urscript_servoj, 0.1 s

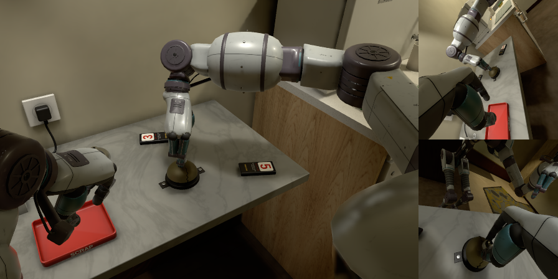R joints -46 128 79 81 133 -90 -98, 743 -308 74, 2 2 -100, -57 82 0, 8, tips 22 38 153, 24 77 154, 9 56 79. L joints 95 27 -34 119 71 -94 -17, 671 6 187, 32 -1 -95, -16 99 -6, 19, tips 21 -31 153, 22 -85 155, 9 -54 93. Torso joints 292. Camera 243 200 640, 51 -64 -58, -77 -64 2
servoj([-0.8017, 2.2282, 1.3807, 1.4099, 2.3189, -1.5764, -1.7165]) # right
rq_move(237) # right
set_thumb([0.022, 0.038, 0.153]) # right
set_index([0.024, 0.077, 0.154]) # right
set_middle([0.009, 0.056, 0.079]) # right
servoj([1.6530, 0.4754, -0.5970, 2.0846, 1.2337, -1.6332, -0.2960]) # left
rq_move(215) # left
set_thumb([0.021, -0.031, 0.153]) # left
set_index([0.022, -0.085, 0.155]) # left
set_middle([0.009, -0.054, 0.093]) # left
set_torso([0.292])

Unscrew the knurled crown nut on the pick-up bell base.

servoj([-0.7865, 2.3408, 1.3442, 1.3458, 2.2516, -1.8254, -2.0889]) # right
rq_move(255) # right
set_thumb([0.024, 0.057, 0.147]) # right
set_index([0.026, 0.060, 0.149]) # right
set_middle([0.009, 0.056, 0.078]) # right
servoj([1.6495, 0.4770, -0.5954, 2.0870, 1.2344, -1.6312, -0.2964]) # left
set_middle([0.008, -0.055, 0.093]) # left
set_torso([0.293])
